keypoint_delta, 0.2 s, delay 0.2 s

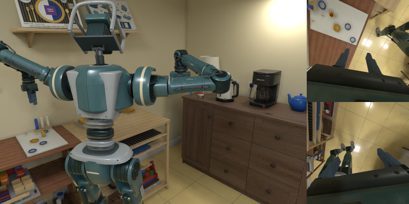R 146 287 1139, 0 100 0, 97 0 -25, 110. L -748 351 1222, 0 100 1, 77 0 -64, 50. Base. Camera 696, 0 28 96, 100 2 0

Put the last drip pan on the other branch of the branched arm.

R500500500 L461566541530500506469500496 B500500500
